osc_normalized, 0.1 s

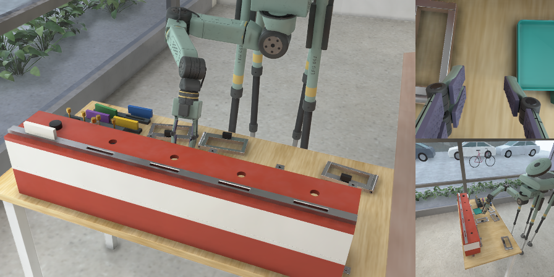R 702 -185 827, 42 2 -91, 6 -100 0, 46. Base. Camera 1834 237 1679, -79 -24 -56, -30 95 2

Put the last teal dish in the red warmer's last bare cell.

[0.000, 0.000, 0.000, 0.000, 0.000, 0.000, 0.23, -0.020, -0.111, 0.000]
